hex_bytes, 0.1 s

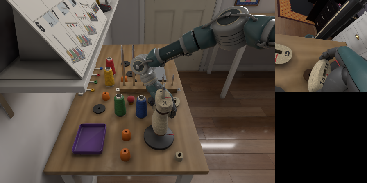R 103 546 543, 0 100 0, 78 0 -63, 86, tips 15 -3 125, 24 96 126, 6 100 125, -10 42 57, -22 41 52. Base. Camera 591, 0 63 77, 100 1 0

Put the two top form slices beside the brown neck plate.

8288028407EF80180342A800800800800800800800800800800800800800800800800800800
